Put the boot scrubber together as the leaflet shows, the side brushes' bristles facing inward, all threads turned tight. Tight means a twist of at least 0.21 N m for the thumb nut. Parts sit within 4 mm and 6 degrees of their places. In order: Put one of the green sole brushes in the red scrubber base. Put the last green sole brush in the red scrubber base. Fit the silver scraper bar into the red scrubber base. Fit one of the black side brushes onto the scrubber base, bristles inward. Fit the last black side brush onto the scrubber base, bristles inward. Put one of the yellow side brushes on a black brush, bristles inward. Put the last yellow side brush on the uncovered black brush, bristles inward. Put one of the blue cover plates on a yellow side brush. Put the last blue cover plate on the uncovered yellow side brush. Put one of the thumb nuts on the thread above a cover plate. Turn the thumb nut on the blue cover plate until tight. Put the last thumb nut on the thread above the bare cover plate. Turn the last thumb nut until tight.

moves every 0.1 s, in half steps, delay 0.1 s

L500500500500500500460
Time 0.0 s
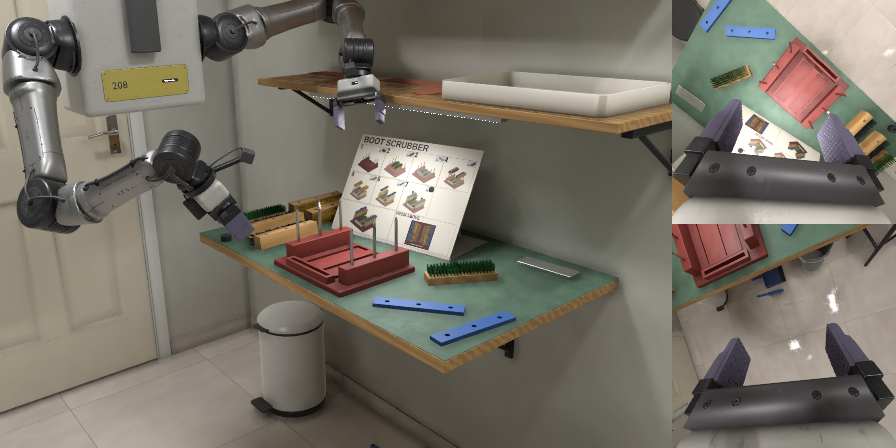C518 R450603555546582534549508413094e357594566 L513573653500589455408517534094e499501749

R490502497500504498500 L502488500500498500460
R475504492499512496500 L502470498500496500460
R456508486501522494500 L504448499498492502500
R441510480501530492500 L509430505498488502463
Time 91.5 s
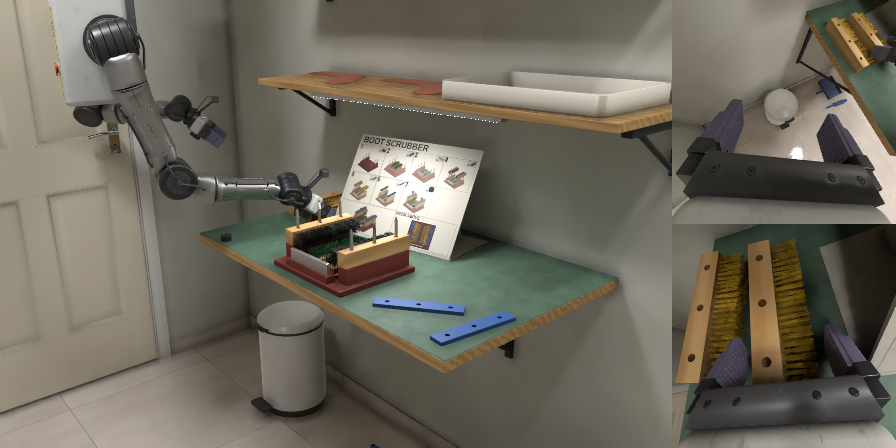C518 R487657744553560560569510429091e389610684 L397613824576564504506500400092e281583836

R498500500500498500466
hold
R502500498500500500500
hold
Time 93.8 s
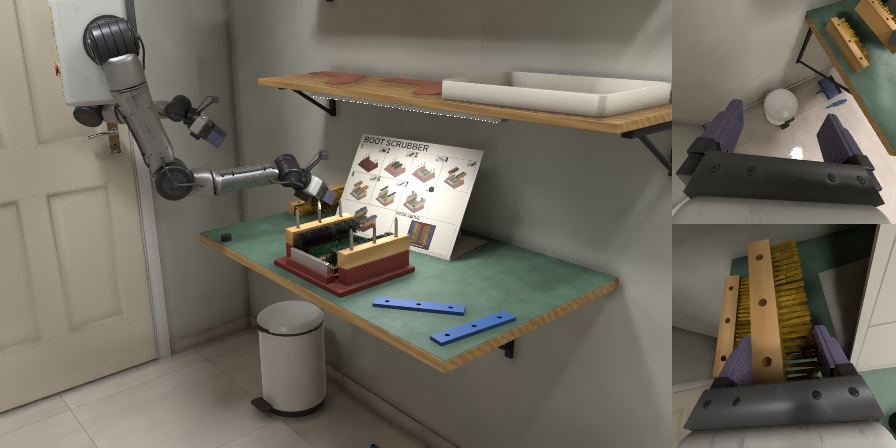C518 R486643744552560560570510429069e386611686 L397613824576564504506500400092e281584836

hold
hold
R502496500 L500496500
R502484500e502484498 L500484500e500484498
R500466500e502466498 L500466500e500468498
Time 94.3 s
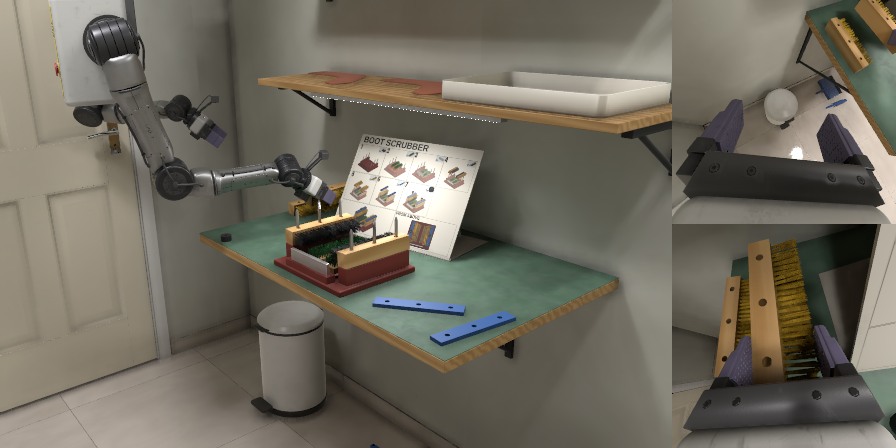C518 R486642744552560561570511429069e387611686 L397613824576565504506500400092e281583836

R500450500e500456498 L502452500e500456500
R500444500e498456500 L500446500e501454504
R500452500e500458500 L500452500e500456502
R500458502e500458500 L500460500e500458500
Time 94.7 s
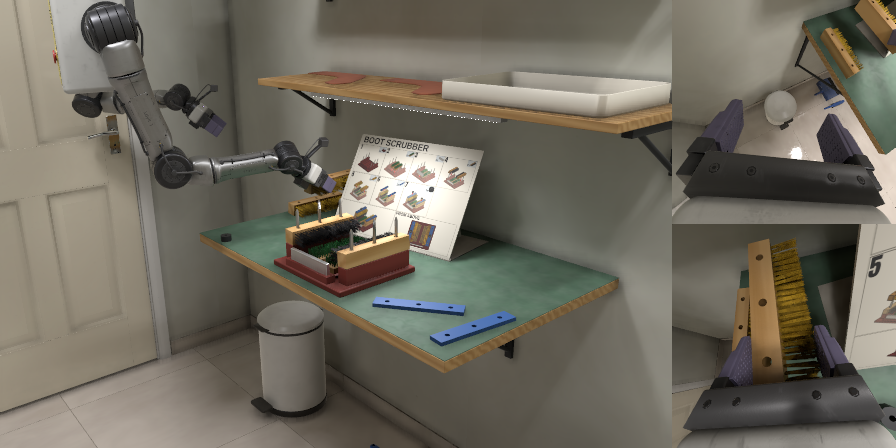C518 R486633744552560561570511429069e387603686 L397604824576564504506500400092e281575837

R500460500e500458500 L500460500e500458500
R500458500e500458500 L500460500e500458500
R500468500e500458498 L500468502e499462496
R500484500e502472498 L500486500e499476494
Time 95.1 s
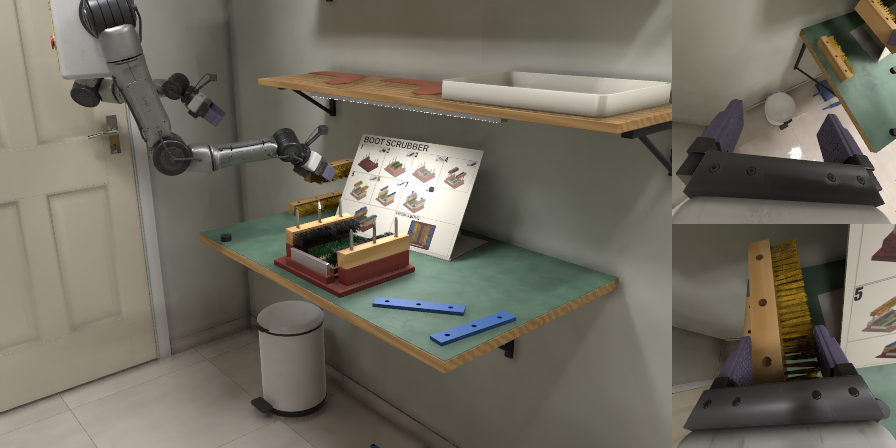C518 R486623745552560561570511429069e387594686 L397594824576564504506500400092e281566837

Le500492498
hold
hold
hold
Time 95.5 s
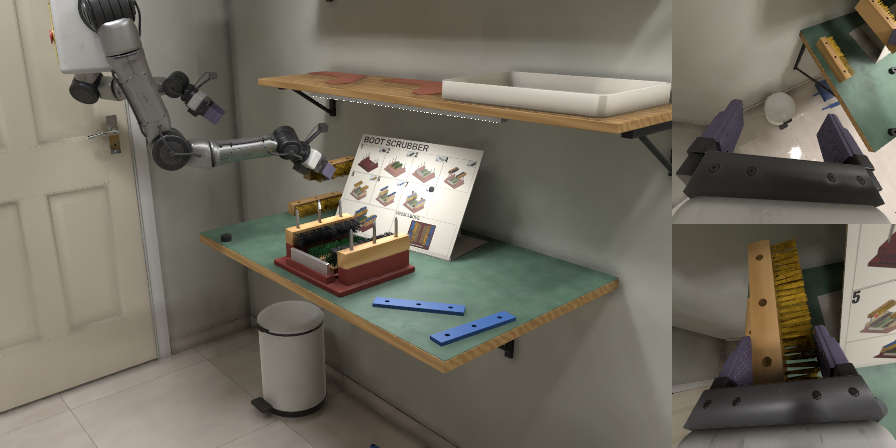C518 R486622744552560561570511429069e387590685 L397593824576565504506500400092e281563836

R484492486
R463486471
R441482456
R430476445
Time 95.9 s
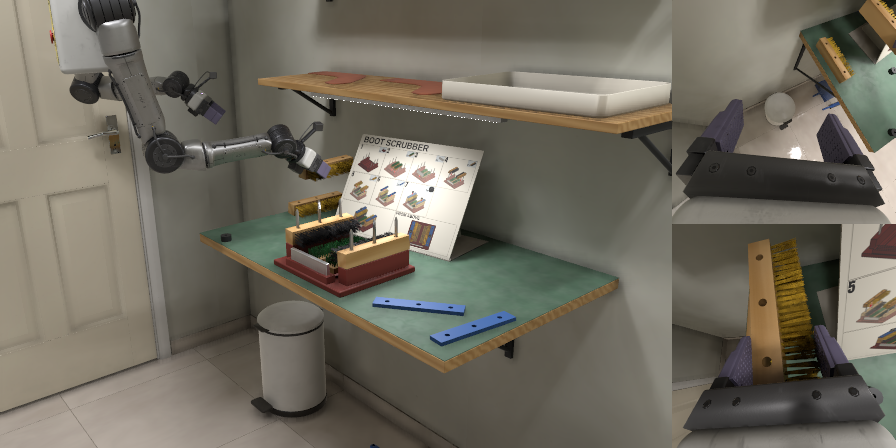C518 R481621740552560560570511429069e383592683 L397593824576564504505500400092e281563836

R428472434e424514446
R433474425500500498500e428508438
R445478413500502498500e438504432
R460482403500502498500e451500428
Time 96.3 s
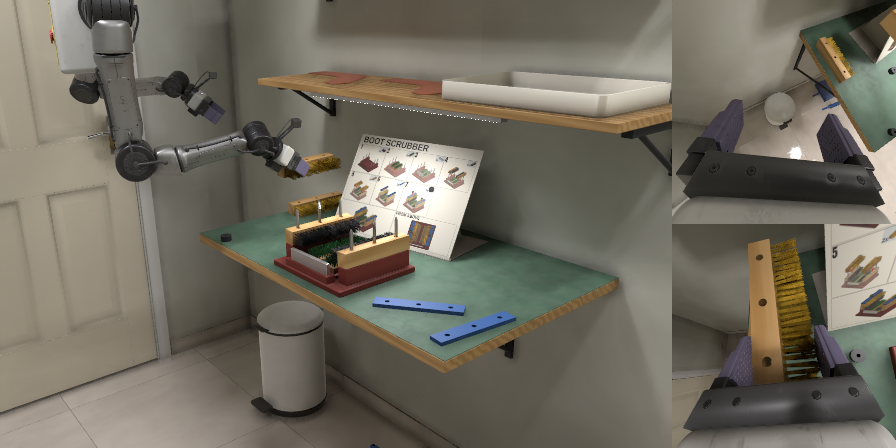C518 R467615726553560560570510429069e367595673 L397593824576564504505500400092e281563836

R481488396498504498500e469496426
R501492393497504496500
R517496393497504496500
R527500395495504497500
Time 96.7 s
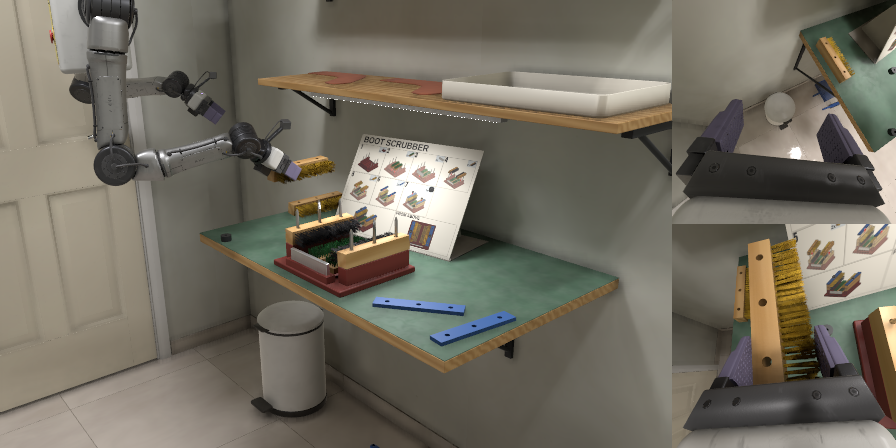C518 R464613703555560558568508427069e360594658 L397593824576564504505500400092e281563836

R533502394495506497500
R533500394497506496500e517486435
R531502394497506496500e517482435
R532502396495506497500e518482441
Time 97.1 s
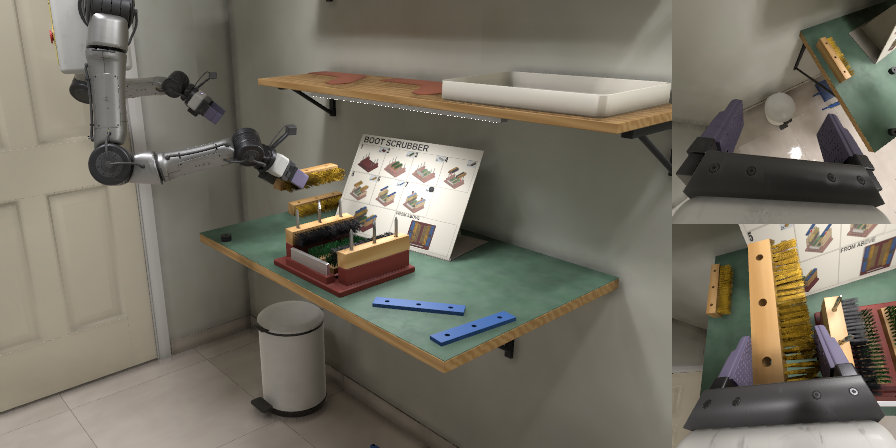C518 R471613681559560554565504424069e363591644 L397593824576564504505500400092e281563836

R532502402495506497500
R528502411497504496500
R522500428497504496500
R515500449
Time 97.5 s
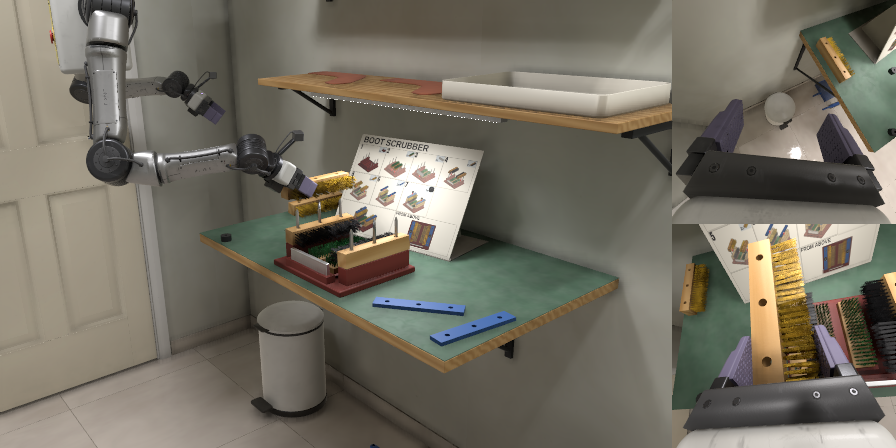C518 R477614663562560551563501422069e367588633 L397593824576564504506500400092e281563836

R509500477
hold
R500498500
hold
hold
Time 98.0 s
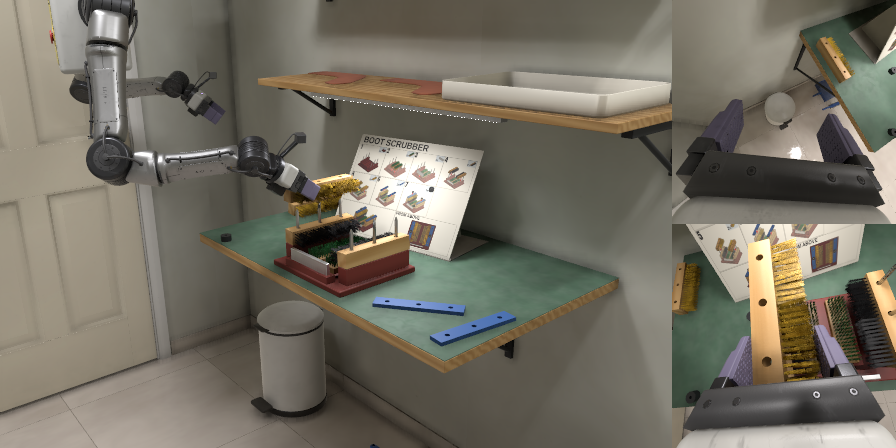C518 R479614656563560549562500421069e368586630 L397593824576564504506500400092e281563836

hold
R498510498
R498520498
R498524498
R500522500
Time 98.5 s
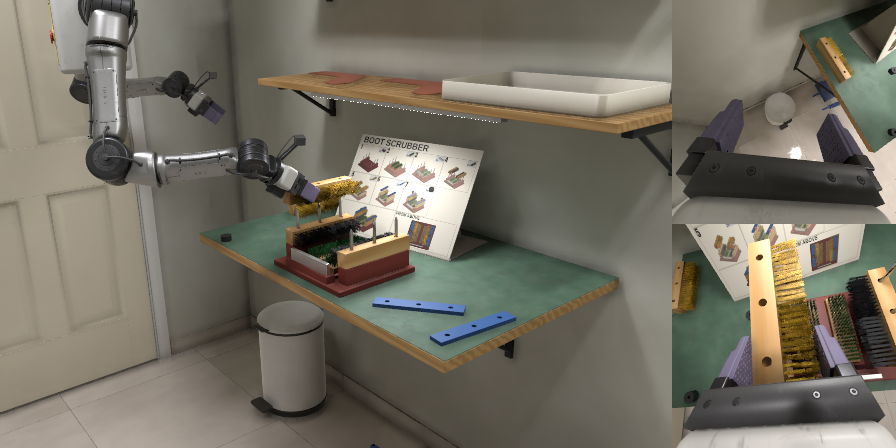C518 R478616656563560549562500421069e368587630 L397593824576564504506500400092e281563836

R502522500
R500524500
R500528500
R500534500
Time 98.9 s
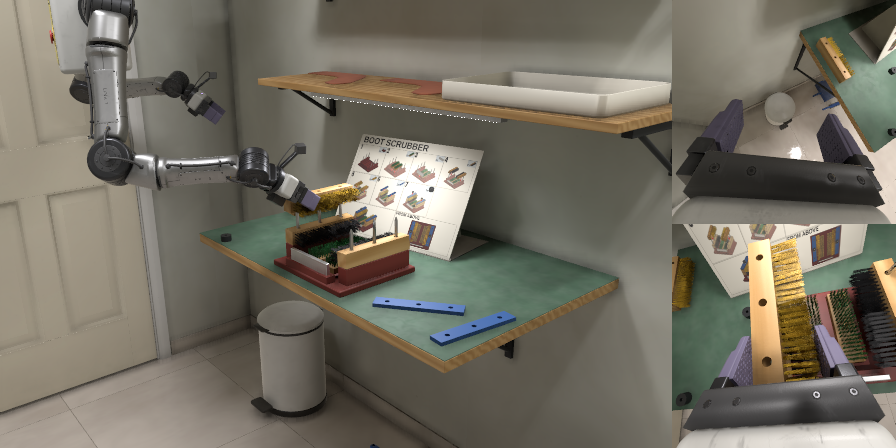C518 R479621656563560550562500421069e368587631 L397593824576564504506500400092e281563836

R500540500
R500542500
R500536500
R500526500
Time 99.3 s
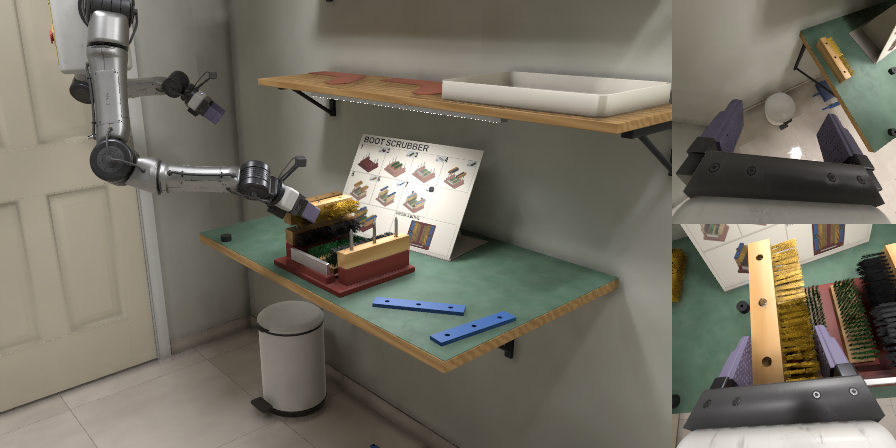C518 R478630656563560550562500422069e369588633 L397593824576564504506500400092e281563836

R500514500
hold
hold
R500500500
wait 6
L502500502
R500500500500500500518
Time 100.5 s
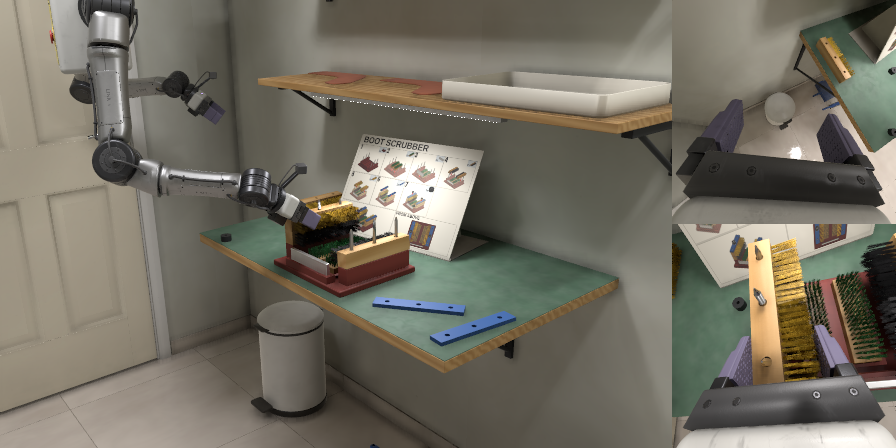C518 R479633656563560550562500421069e370588634 L397593824576564504506500400092e281563836

hold
hold
hold
hold
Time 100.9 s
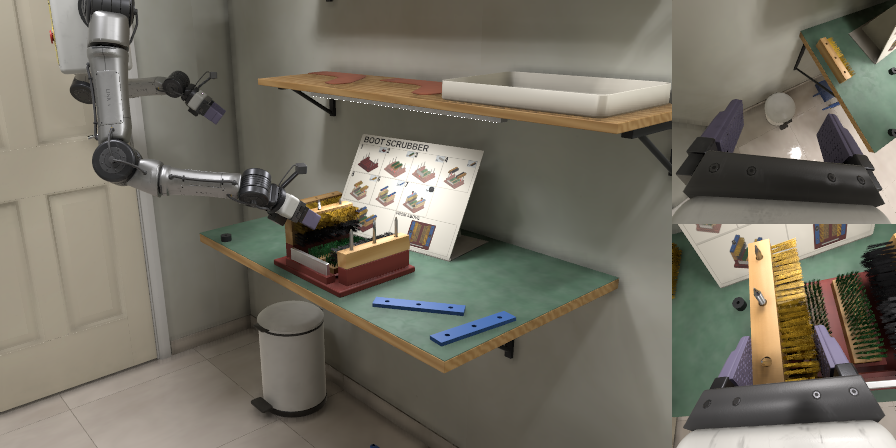C518 R479633656563560550562500421069e370588634 L397593824576564504506500400092e282563836

hold
hold
hold
R498496498 L496502503500498500500
R491484493 L484512514502494500500e478510475
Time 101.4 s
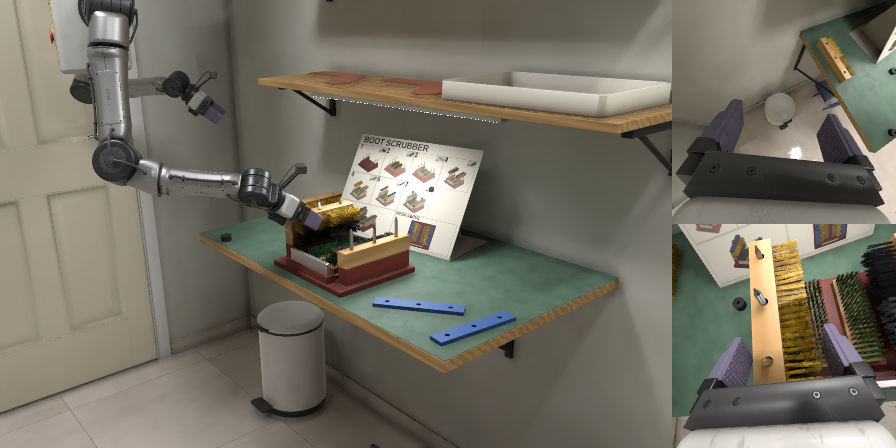C518 R479633656563560550562500421087e370588634 L397593824576564504506500400092e282563836

R480468485 L467526527502488500500e460522449
R467448479 L449542542500480500500e446532419
R458436486 L437552555502474500500e443538397
R450440515498496500500 L430558563502472502500e449540382
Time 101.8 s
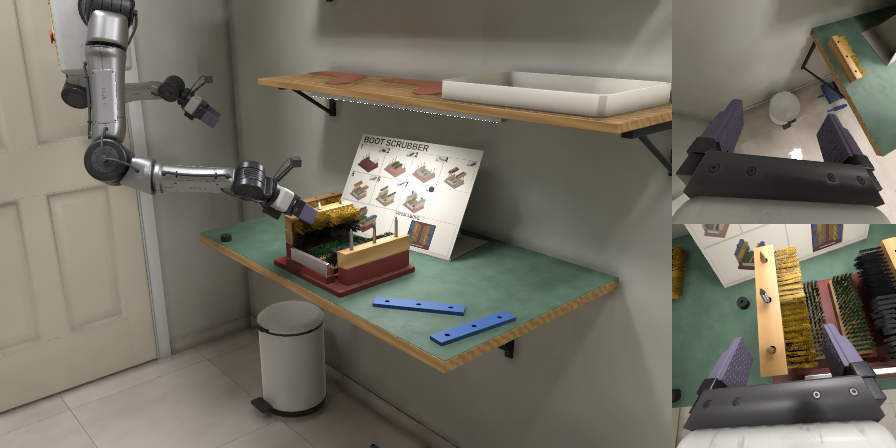C518 R475627654563560549562500421087e365587631 L391598830576564511514501401092e274567827

R442454547498494502500 L427560565502470502500e463538384
R439468569499492504500 L427558567502470502500e475532395
R438478574499492504500 L427560567502470502500e487526407
R444484571498492502500 L429560567502470502500e498524415
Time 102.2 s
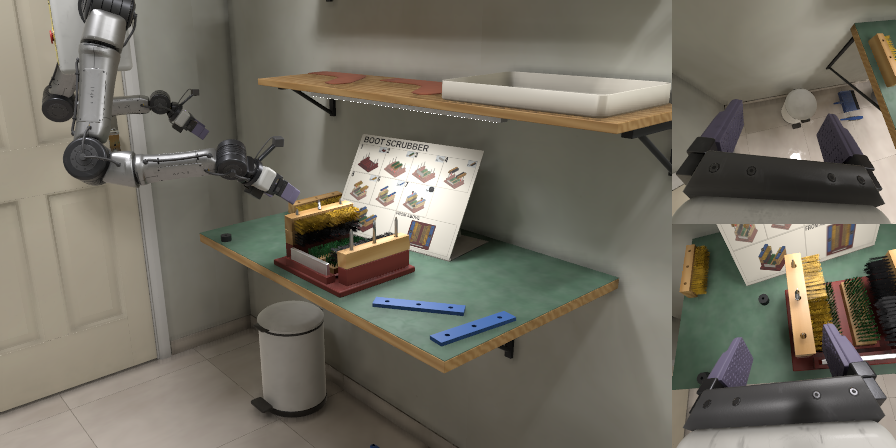C518 R463616661560562551565500424087e354586630 L376610843571565527534502406092e266574804

R450488562498494502500 L429560565502470500500e503518435
R462492548498494502500 L429558565502470500500e510518444
R473494534 L427558565502470502500e517520451
R488496516 L428560563502470502500
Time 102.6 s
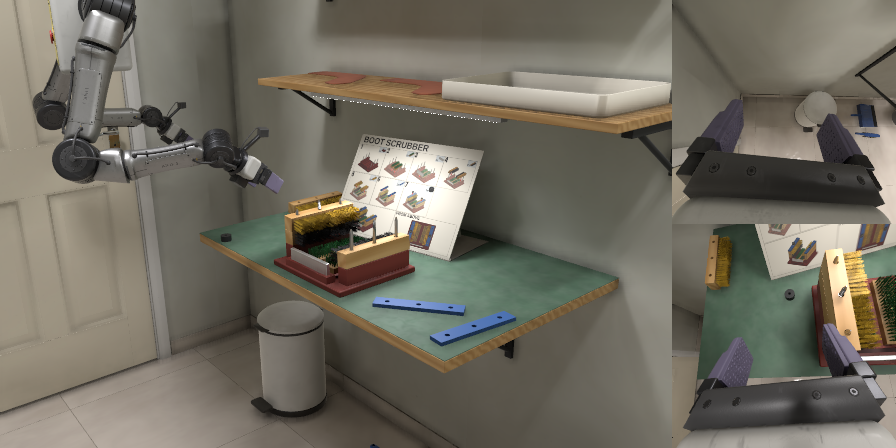C518 R452613674556564552568500427087e345587635 L360623857563565542553503415092e266578789

R497500505 L430558563502470502500e528520472
L432554562502472502500e533522477
L439550555502476502500
L452540543500480502500
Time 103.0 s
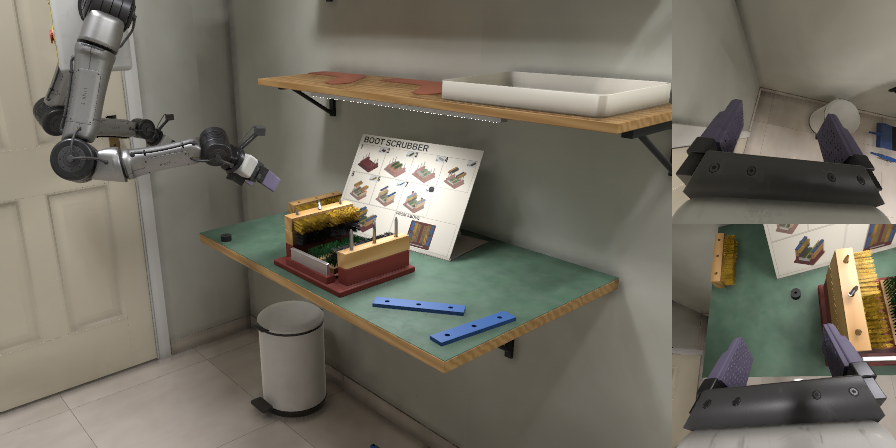C518 R450613676556564553569500427087e344587637 L345635870552565555570505429092e271582783

L468526529500486502500
L486512514
hold
hold
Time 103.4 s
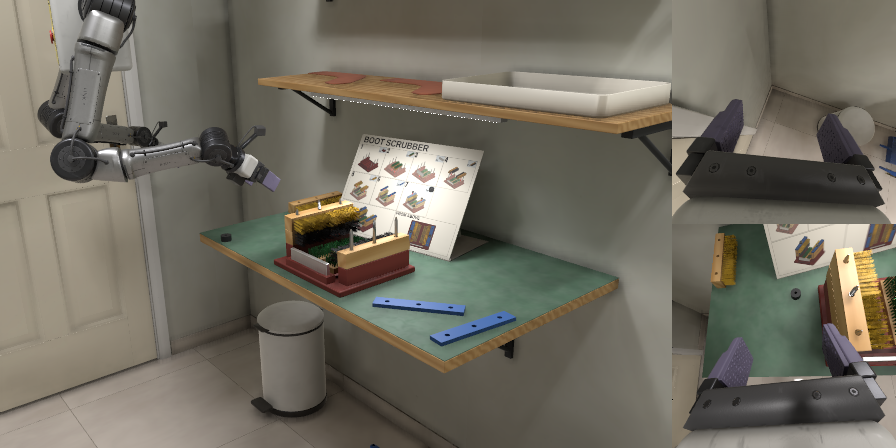C518 R450613676556564553569500427087e344587636 L337641876546565561577506436092e274584784

hold
L500500498
B501496499
B503489497
B505480494
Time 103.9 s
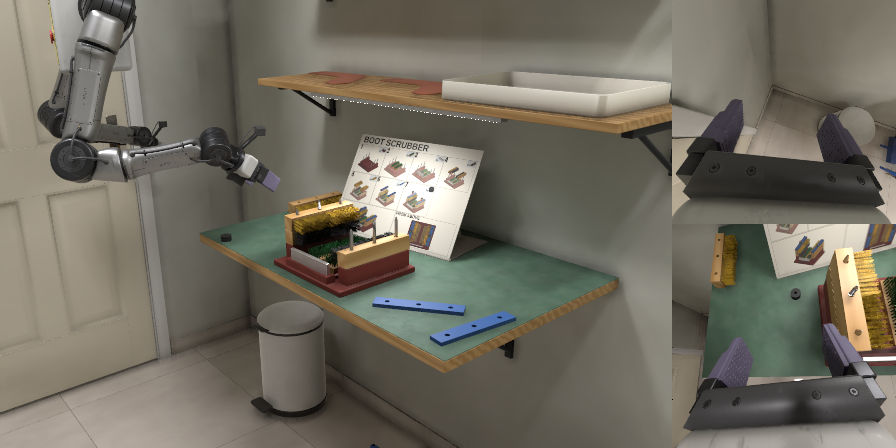C518 R450613676556564553569500427087e344587636 L337641876546565561577506436092e274584783

B507473492
B509466490
B511459489
B514453487
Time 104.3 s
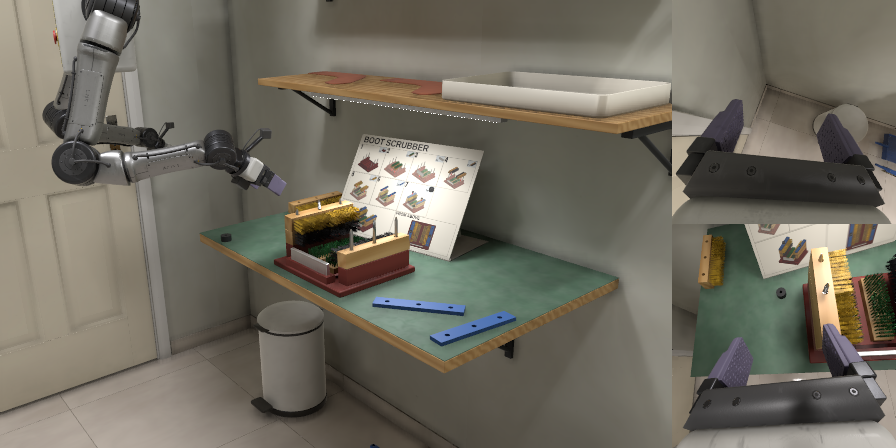C518 R456613664557564551567500426087e349587627 L347641867547565560575506434092e282583776

B516448485
B518443483
B520439482
B521436482
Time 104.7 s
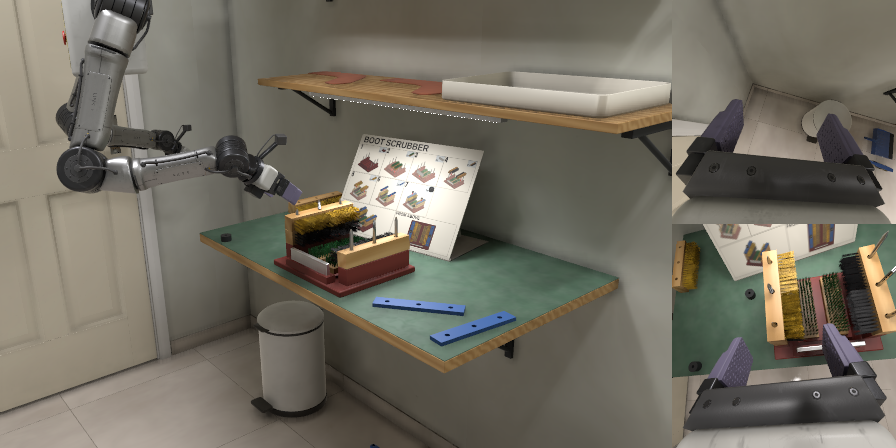C518 R468613641559564549564500423087e360587609 L368641849549565558572506431092e299583761

B523434481
B525433480
B527432480
B528432480
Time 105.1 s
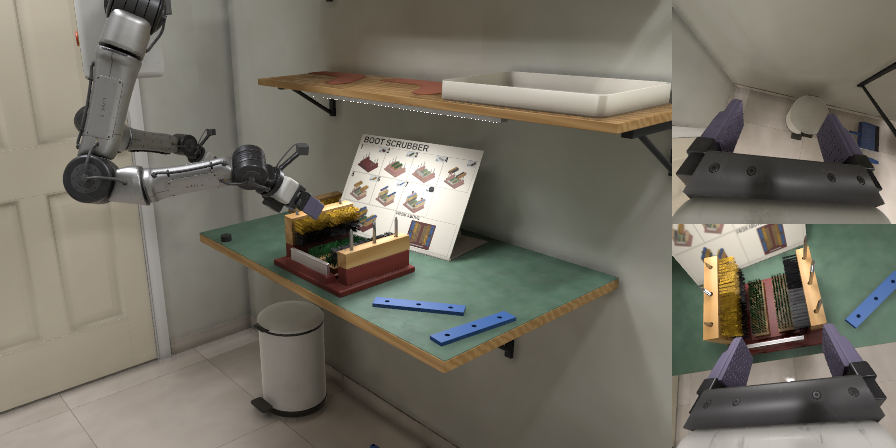C518 R483613612562564545559500419087e373587586 L395641824553565555568506427092e322583740

B528433480
B528435480
B528439481
B527442482
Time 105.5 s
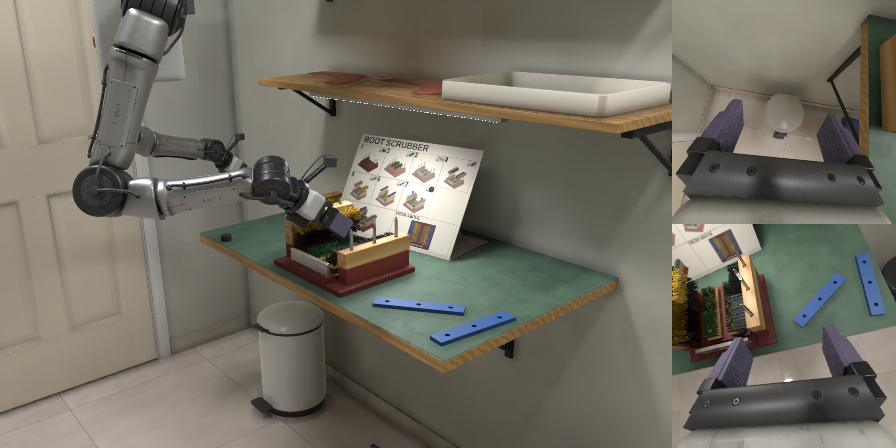C518 R499613581565564542554500416087e388587561 L424641798556565551564506423092e345584719

B526447484
B525452485
B523457487
B520463488
